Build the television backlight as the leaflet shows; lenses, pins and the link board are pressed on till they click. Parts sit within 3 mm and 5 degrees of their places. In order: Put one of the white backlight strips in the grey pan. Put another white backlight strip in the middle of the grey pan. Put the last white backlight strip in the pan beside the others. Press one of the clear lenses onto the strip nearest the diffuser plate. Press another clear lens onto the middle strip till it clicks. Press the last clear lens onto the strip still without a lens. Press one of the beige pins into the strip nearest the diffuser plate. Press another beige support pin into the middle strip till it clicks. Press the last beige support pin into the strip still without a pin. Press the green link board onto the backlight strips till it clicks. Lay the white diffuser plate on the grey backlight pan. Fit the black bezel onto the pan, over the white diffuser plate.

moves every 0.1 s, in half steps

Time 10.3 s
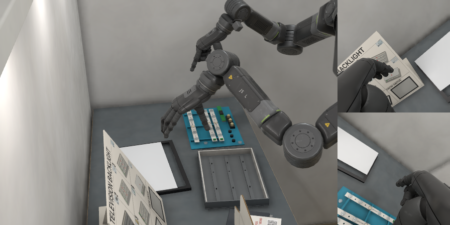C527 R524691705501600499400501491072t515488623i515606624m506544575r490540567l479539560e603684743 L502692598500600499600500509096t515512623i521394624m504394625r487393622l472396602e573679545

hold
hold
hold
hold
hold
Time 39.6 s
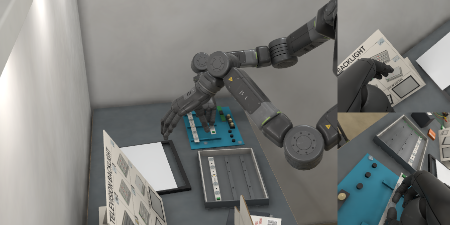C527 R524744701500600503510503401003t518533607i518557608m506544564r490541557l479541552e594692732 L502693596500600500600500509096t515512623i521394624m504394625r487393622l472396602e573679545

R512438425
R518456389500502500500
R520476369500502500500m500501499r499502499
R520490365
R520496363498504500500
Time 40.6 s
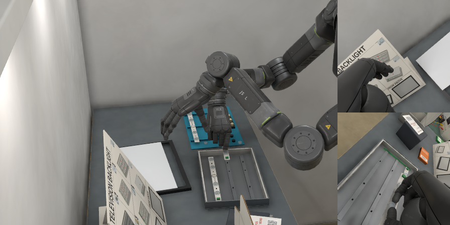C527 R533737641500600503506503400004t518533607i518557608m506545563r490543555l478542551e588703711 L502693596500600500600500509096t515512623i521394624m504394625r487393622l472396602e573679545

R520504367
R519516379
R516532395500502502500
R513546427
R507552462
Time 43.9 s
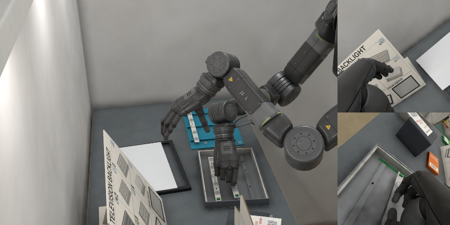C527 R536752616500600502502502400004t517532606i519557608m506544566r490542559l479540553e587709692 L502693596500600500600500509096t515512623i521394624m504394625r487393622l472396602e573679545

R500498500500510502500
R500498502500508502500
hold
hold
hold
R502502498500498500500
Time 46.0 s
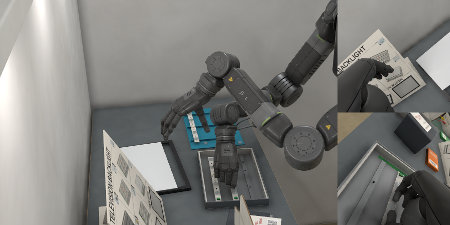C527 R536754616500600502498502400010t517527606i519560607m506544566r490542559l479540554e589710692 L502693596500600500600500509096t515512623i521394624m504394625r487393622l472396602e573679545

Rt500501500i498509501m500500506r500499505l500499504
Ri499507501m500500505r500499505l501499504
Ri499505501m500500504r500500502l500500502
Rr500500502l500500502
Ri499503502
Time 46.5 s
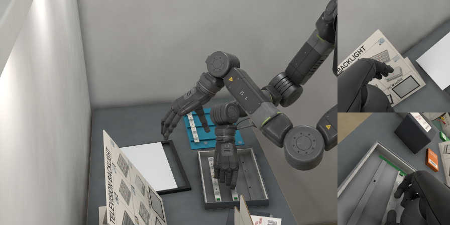C527 R536754616500600502498502400012t517528606i517567607m506543574r490540565l478539559e589710692 L502693596500600500600500509096t515512623i521394624m504394625r487393622l472396602e573679545

hold
Ri499502502
R502496500
R502492500i500501501
R502486500i500500501
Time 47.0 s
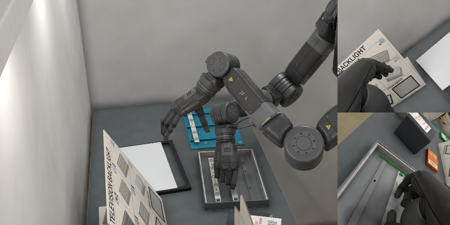C527 R536753616500600502498502400013t517528606i517569609m506543574r490541566l478539560e589710692 L502693596500600500600500509096t515512623i521394624m504394625r487393622l472396602e573679545

R500482500i500498500
R500478500i500497499
R500474502
R499454508500504500500
R497434518500514500500
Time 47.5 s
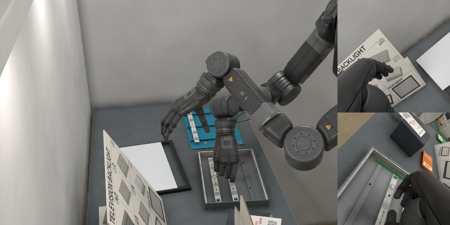C527 R535746617500600502497502400011t517528606i517566608m506543574r490541566l478539560e588709693 L502693596500600500600500509096t515512623i521394624m504394625r487393622l472396602e573679545

R491434539500532500500
R488452559500548500500e527508536
R484472575500560498500
R482482577500564498500
R480490577500564500500
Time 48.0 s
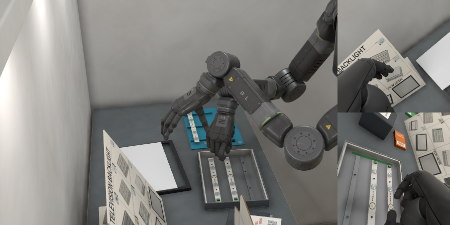C527 R532737632501600502455502411011t517528606i517566608m506543574r490541566l478539560e594710702 L502692596500600500600500509096t515512623i521394624m504394625r487393622l472396602e573679545

R480496579500564500500
R480498577500564500500
R480498577502564500500
R482498577502564500500
R482500579502564500500
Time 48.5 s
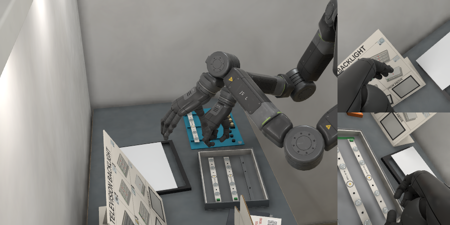C527 R527737651502600501415503447011t517528606i517566608m506543574r490541566l478539560e604713707 L502693596500600500600500509096t515512623i521394624m504394625r487393622l472396602e573679545

R482500579500564500500
R480498577500564500500e525512486
R480498577502564498500
R480498575502562498500
R482500575502562500500
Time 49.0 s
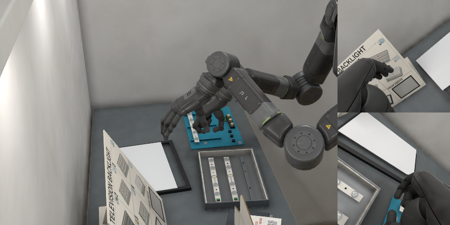C527 R522737670504600500400504497011t517528606i517566608m506543574r490541566l478539560e610715705 L502693596500600500600500509096t515512623i521394624m504394625r487393622l472396602e573679545

R482498577502564500500
R482498575502564500500
R480498577500564500500
R480498577500564500500
R480498577502564500500
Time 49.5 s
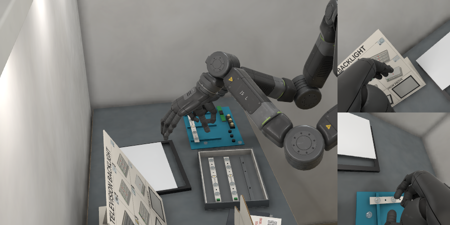C527 R517737689503600497413504549011t517528606i517566608m506543574r490541566l478539560e608716699 L502693596500600500600500509096t515512623i521394624m504394625r487393622l472396602e573679545

R482498575502564500500
R482498577502564500500
R482498577500564500500
R480500579502564500500
R480504577502562500500
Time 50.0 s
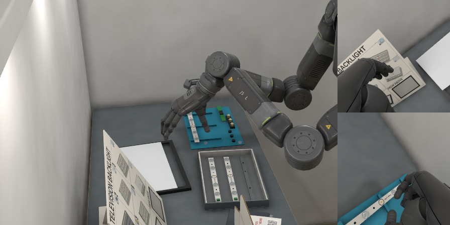C527 R512738708502600497451504587011t517528606i517566608m506543574r490541566l478539560e599714694 L502693596500600500600500509096t515512623i521394624m504394625r487393622l472396602e573679545

R480508575502562500500
R485518569500558500500e452476498
R485528561500552500500
R493542542502534500500
R497548520502518500500
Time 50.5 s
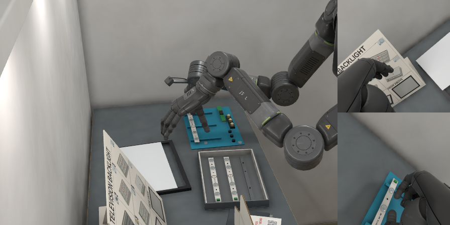C527 R508745722501600497489504599011t517528606i517566608m506543574r490541566l478539560e589709693 L502693596500600500600500509096t515512623i521394624m504394625r487393622l472396602e573679545

R502534506
R502512500
hold
R502498498
hold
R502502498
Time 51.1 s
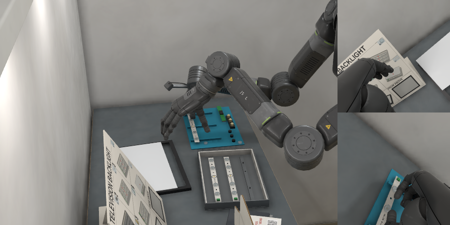C527 R508748722501600497490503599011t517528606i517566608m506543574r490541566l478539560e589709693 L502693596500600500600500509096t515512623i521394624m504394625r487393622l472396602e573679545

R502510498e503500508
R502518498e505500514
R502520498e505500516
R502518498e503500510
R502514498e504500504
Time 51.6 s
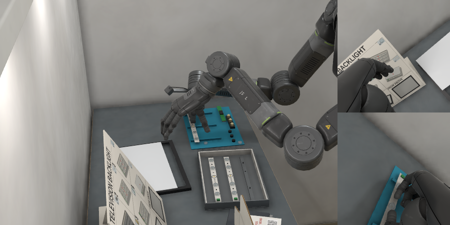C527 R508753722501600497490503599011t517528606i517566608m506543574r490541566l478539560e590709695 L502693596500600500600500509096t515512623i521394624m504394625r487393622l472396602e573679545

R502508498
hold
hold
Rt500502500i500498501
Rt501504500i501495501
hold
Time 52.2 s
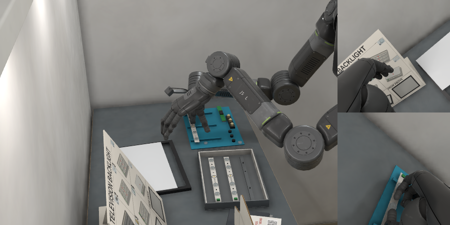C527 R508754722500600497490503599007t517531607i518563608m506543574r490541566l478539560e590709695 L502693596500600500600500509096t515512623i521394624m504394625r487393622l472396602e573679545

Rt500503500i500495500
Rt500502500i500495500
Rt500497500i500495500
Ri500495500
Rt500500499i500499500
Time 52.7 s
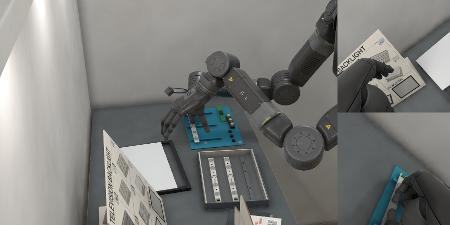C527 R508754722500600497490503599005t517530607i518557608m506543574r490541566l478539560e590709695 L502693596500600500600500509096t515512623i521394624m504394625r487393622l472396602e573679545

Rt500504499i500498499m500500499r500500499l501500499
Rt501507498i501497498m500500497r500500497l501500497
Rt501506497i501495497
Rt501507497i501493497m500500497r500500497l501500497
Ri501493497m500500497r500500497
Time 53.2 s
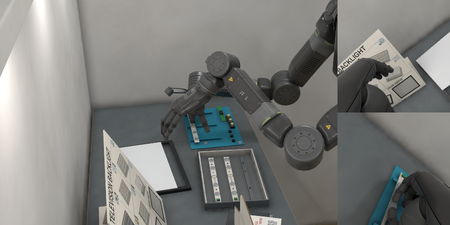C527 R508754722500600497490503599003t517533607i518558608m506543571r490540562l479539556e590709695 L502693596500600500600500509096t515512623i521394624m504394625r487393622l472396602e573679545

R502496500m500500497l501501498
R504492500500500500500t501506497m500500497r500500497l500500498
R504486500
R502480500m500500497r500501497l500500498
R502476498
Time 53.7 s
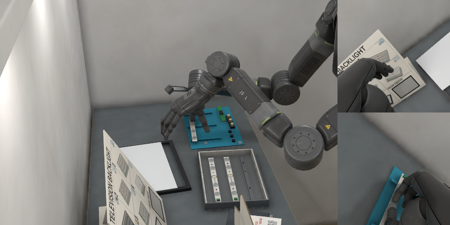C527 R508751722500600497490503599003t518533607i518558608m506543566r490541558l479539553e590710695 L502693596500600500600500509096t515512623i521394624m504394625r487393622l472396602e573679545

R502472498
R505452492500494500500m500501498r500501499l500501499
R507432482500484500500
R517434459500466500500
R527454438500450500500t500506496m500501499r499501499l500501499
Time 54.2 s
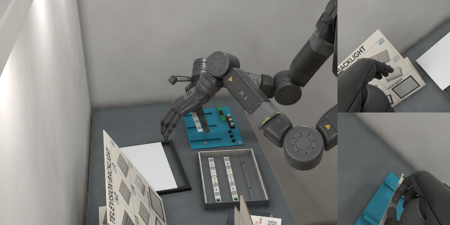C527 R510739717501600497475503597003t518533607i518558608m506544563r490542557l478541552e592710696 L502693596500600500600500509096t515512623i521394624m504394625r487393622l472396602e573679545

R532472424500440500500
R532482420500436500500e555520518
R530490420500434500500e553514522
R530496422500434500500e550512524
R530498422500434500500e547510521
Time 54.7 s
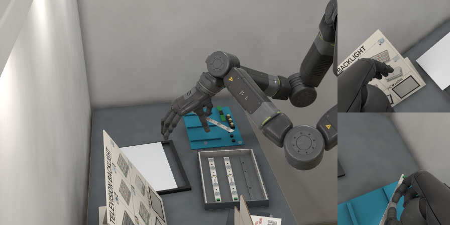C527 R516736701502600499433502574004t518533607i518558608m506545563r490543556l478541551e605715700 L502692596500600500600500509096t515512623i521394624m504394625r487393622l472396602e573679545

R532500422498436500500e540506523
R532498422498436500500
R532498422498436500500
R532498422500434500500
R532498422500436500500
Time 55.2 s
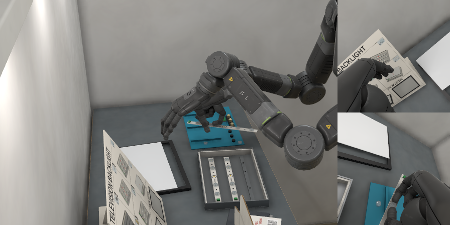C527 R524737682503600500404503528004t518533607i518558608m506545563r490543556l478541551e613715706 L502693596500600500600500509096t515512623i521394624m504394625r487393622l472396602e573679545

R532498424500436500500
R532498422498436500500
R532496422498436500500
R532496422498436500500
R532496422500434500500
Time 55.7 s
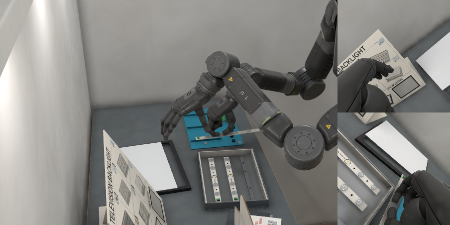C527 R532737661503600501405503470004t518533607i518558608m506545563r490543556l478541551e614714711 L502693596500600500600500509096t515512623i521394624m504394625r487393622l472396602e573679545

R532498422500434500500
R532498422500436500500
R532498422498436498500
R530498424498436498500
R530498424498436500500
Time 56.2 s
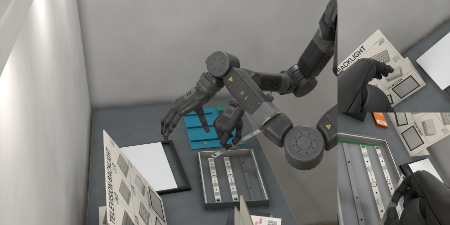C527 R539737643502600503434504425004t518533607i518558608m506545563r490543556l478541551e606711713 L502693596500600500600500509096t515512623i521394624m504394625r487393622l472396602e573679545

R532500422500436500500
R534500422500436500500
R532504422500436500500t499506497
R532510424498436500500
R529522430498440500500
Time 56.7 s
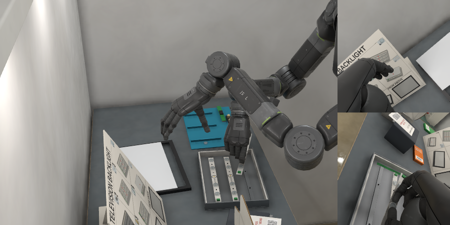C527 R545738626500600503477503403004t517533607i518558608m506545563r490543556l478541551e595709706 L502693596500600500600500509096t515512623i521394624m504394625r487393622l472396602e573679545

R526532440500448500500
R517546459500466500500
R510550479500482500500
R504536494
Rt500504497i501495497
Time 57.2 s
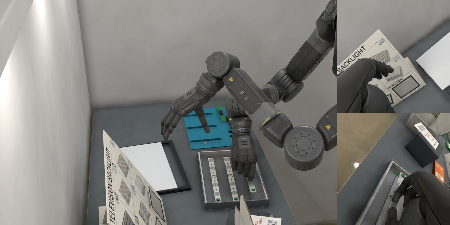C527 R549748617500600504504504400004t517533607i518558608m506545563r490543556l478541551e591709699 L502693596500600500600500509096t515512623i521394624m504394625r487393622l472396602e573679545

Rt500502498i501496498m500499501r500500501l501500501
Rm500499502r500500502
Rm500499503l501499502
R502502500r500499502
R502508498498502500500
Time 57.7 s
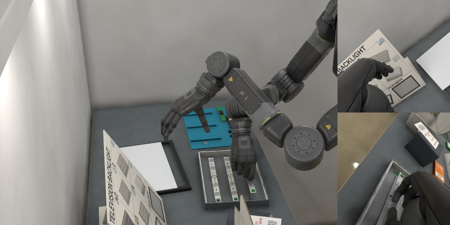C527 R549748617500600503504503400003t517533607i519558608m506544565r490542558l479541553e592709700 L502693596500600500600500509096t515512623i521394624m504394625r487393622l472396602e573679545

R502512496
R502512494
R502512494500502500500
R502510494
R500508496
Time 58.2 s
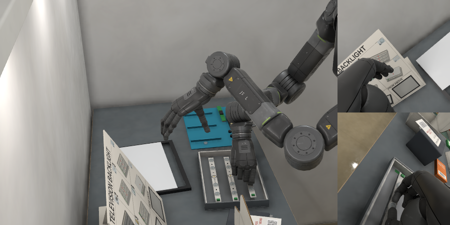C527 R549752616500600503502503400003t517533607i519558608m506544566r490542559l479540553e593710699 L502693596500600500600500509096t515512623i521394624m504394625r487393622l472396602e573679545

hold
hold
hold
R502498498500502500500
R502502498
R504504498
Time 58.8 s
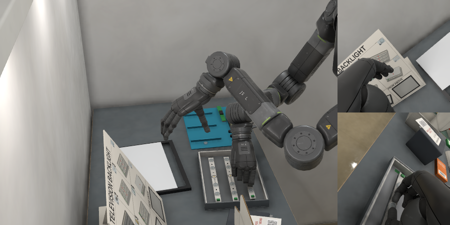C527 R549753615500600503501503400003t517533607i519558608m506544566r490542559l479540553e593710698 L502693596500600500600500509096t515512623i521394624m504394625r487393622l472396602e573679545

R504506500
R502506500
hold
R502502500
hold
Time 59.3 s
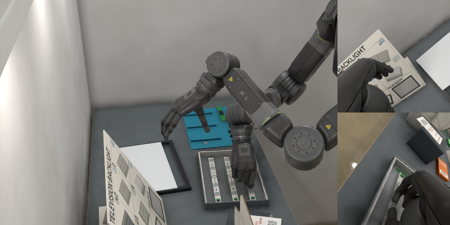C527 R549754615500600502501502400003t517533607i519558608m506544566r490542559l479540553e593711698 L502693596500600500600500509096t515512623i521394624m504394625r487393622l472396602e573679545

R502500500
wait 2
R502498500t500501499i500498499
Rt500501500i500499500
R502496500t500499500i500501500
Rt500498500i500502500
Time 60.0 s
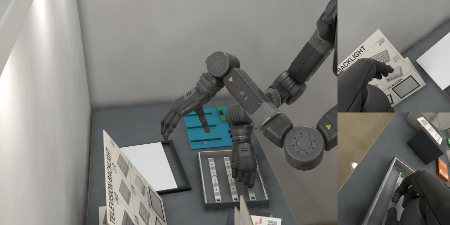C527 R549754615500600503501503400004t517532607i519558608m506544566r490542559l479540553e594711698 L502693596500600500600500509096t515512623i521394624m504394625r487393622l472396602e573679545

Rt500497500i500503500
Rt500495500i499507500m500500504r500500502l500500502
R500492500t500497499m500500506r500500503l500500503
R500484500m500500506r500500504l500500503
R502476500m500500504l500500503
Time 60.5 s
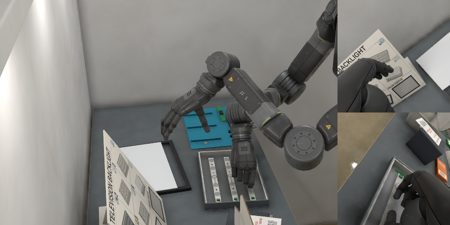C527 R549753615500600503501503400012t517528606i518565608m506544571r490541562l478540556e593710698 L502693596500600500600500509096t515512623i521394624m504394625r487393622l472396602e573679545

R502468502r500500502
R502448506500504500500i500500499m500500502r500500502e496496504
R501432518500510500500l500500501
R502432552500528500500r500499501
R502450586500546500500r500499501
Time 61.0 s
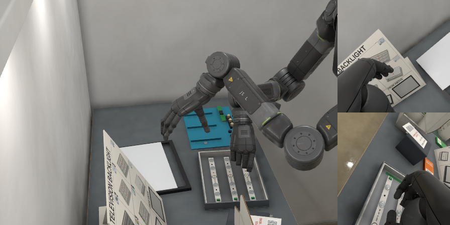C527 R549739621500600502489502401012t517528606i518566607m506544574r490541565l478540559e593709702 L502693596500600500600500509096t515512623i521394624m504394625r487393622l472396602e573679545

R502468610500558500500l501499501
R502484614500560500500
R501494616500562500500e581496572
R500498614500562498500
R502500614500562498500
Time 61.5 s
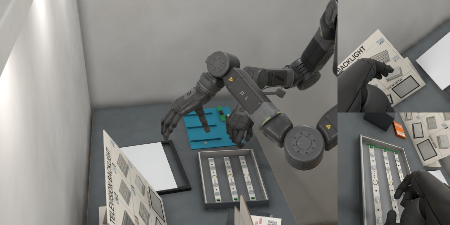C527 R549736649502600501442502419012t517528606i518566607m506544574r490540566l479539559e611708721 L502693596500600500600500509096t515512623i521394624m504394625r487393622l472396602e573679545

R500500612502562500500
R502506614502562500500
R500510610502560500500
R501526600502554500500e575492516
R502540584502546500500
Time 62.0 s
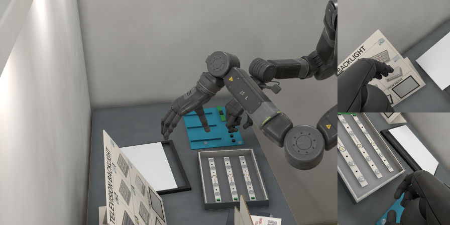C527 R549740676503600500410502456012t517528606i518566607m506544574r490540566l479539559e630704731 L502692596500600500600500509096t515512623i521394624m504394625r487393622l472396602e573679545

R502552550502530500500
R502552522
R502536502
R500516498500500500500
hold
